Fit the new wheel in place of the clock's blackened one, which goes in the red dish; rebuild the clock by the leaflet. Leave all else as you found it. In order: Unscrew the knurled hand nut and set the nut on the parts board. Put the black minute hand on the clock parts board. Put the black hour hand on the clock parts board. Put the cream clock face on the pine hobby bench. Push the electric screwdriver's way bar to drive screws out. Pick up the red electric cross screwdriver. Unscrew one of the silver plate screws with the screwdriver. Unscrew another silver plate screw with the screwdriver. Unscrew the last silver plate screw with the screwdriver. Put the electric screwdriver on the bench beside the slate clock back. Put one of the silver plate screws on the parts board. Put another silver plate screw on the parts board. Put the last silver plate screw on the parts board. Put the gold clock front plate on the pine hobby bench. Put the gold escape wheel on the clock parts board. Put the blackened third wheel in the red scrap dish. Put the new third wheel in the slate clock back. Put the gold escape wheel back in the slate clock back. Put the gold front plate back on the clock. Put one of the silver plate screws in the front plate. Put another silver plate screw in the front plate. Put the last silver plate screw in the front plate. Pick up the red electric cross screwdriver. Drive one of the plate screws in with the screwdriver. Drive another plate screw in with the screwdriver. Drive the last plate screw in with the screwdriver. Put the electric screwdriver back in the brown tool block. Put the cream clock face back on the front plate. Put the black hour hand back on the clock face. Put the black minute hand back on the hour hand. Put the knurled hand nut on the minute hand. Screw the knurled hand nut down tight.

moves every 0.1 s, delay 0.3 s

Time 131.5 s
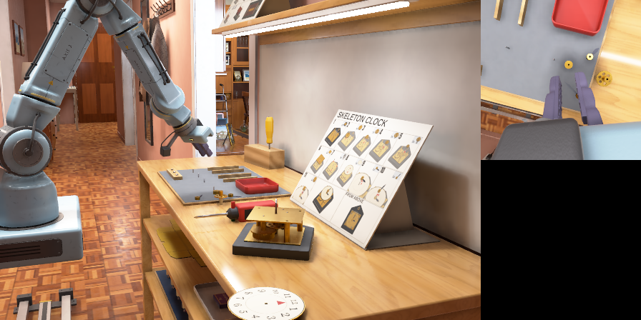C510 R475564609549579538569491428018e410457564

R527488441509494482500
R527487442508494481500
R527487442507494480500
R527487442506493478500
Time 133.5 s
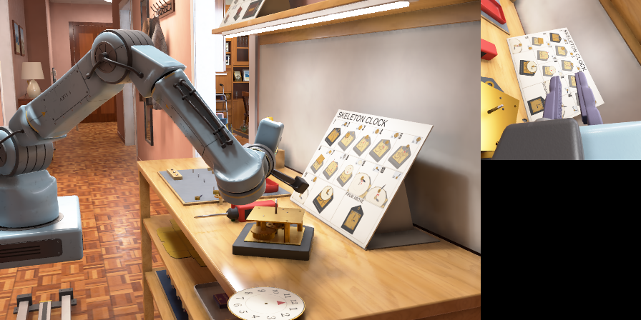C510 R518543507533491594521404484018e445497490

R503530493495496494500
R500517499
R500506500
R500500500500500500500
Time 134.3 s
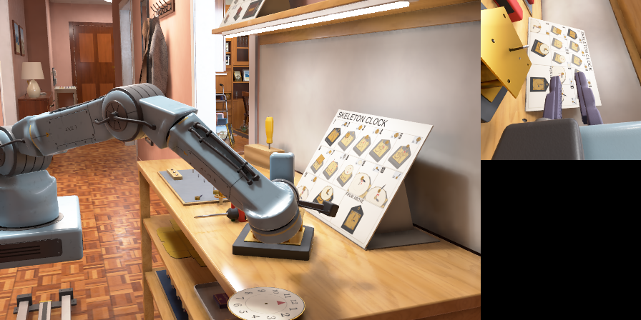C510 R523559495520500598500400500018e451521481

R488534497
R487536497
R488534499
R491528503
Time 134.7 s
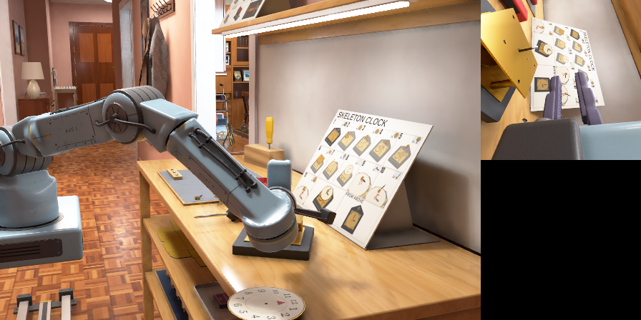C510 R521564494520500598500400500018e451522481

R496518508
R500508512
R502502514
R502500512
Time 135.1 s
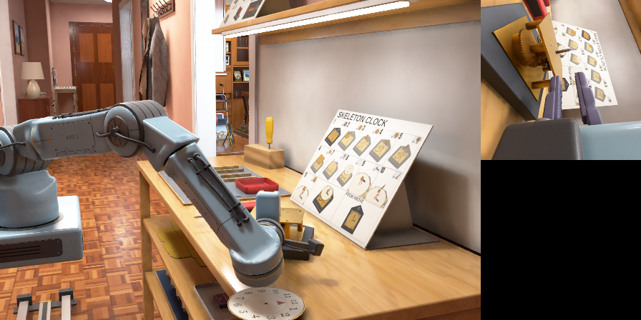C510 R516578494520500598500400500018e452528479

R502499511
R502500510
R502500506
hold
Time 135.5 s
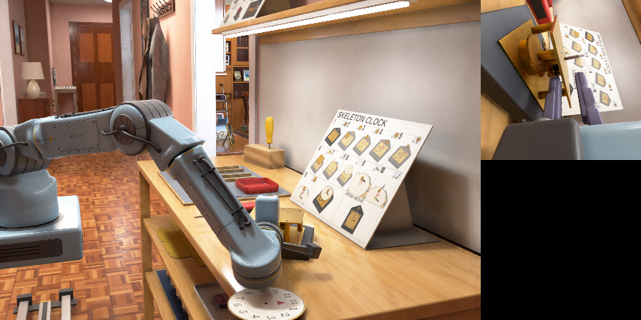C510 R517580499520500598500400500018e454527483

hold
hold
R500499500500500500482
R500497500
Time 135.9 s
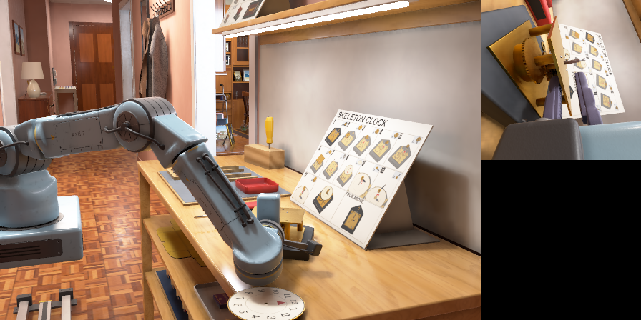C510 R517580502520500598500400500018e455527484

hold
hold
hold
hold
hold
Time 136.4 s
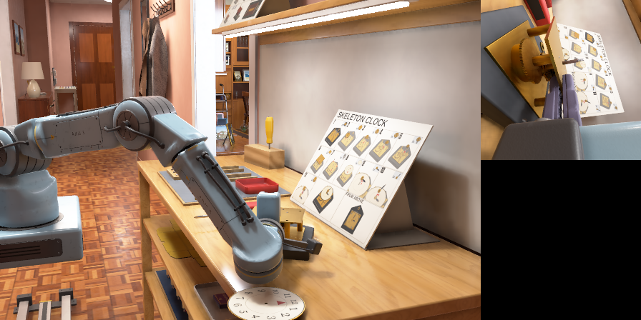C510 R517580502520500598500400500003e455526484

R500490500
R500480500
R499475500
R499476500
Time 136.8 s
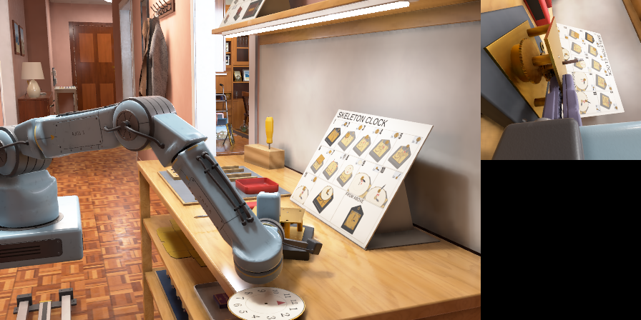C510 R517579502520500598500400500003e455526484

R498473496502502498500e494480502
R495473491503506496500e491478499
R489483484506512496500
R482495479510518497500
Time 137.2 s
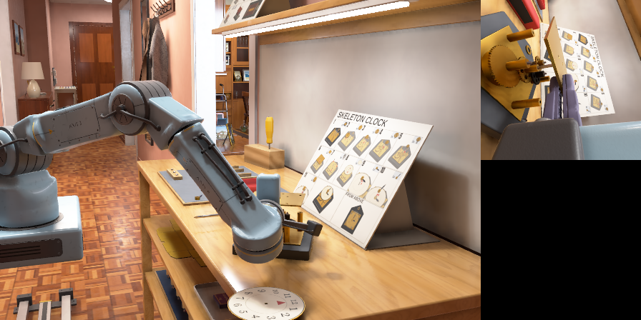C510 R517569502520500598500400500003e453519485

R479506477511523498500
R479513477510525499500
R479517478508526500500
R478518477506526500500
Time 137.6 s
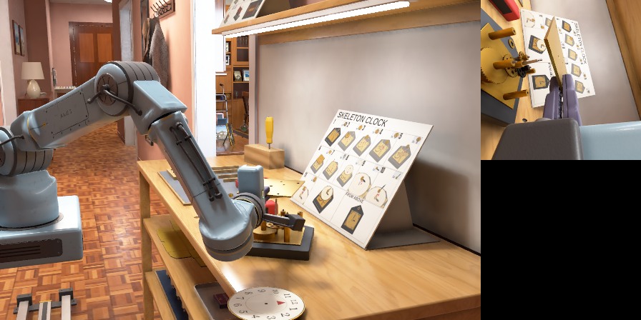C510 R511564495541489591494401491003e447510482

R478517477503526501500
R478519476501527503500
R477520476498527504500
R477522476496526505500e496499496
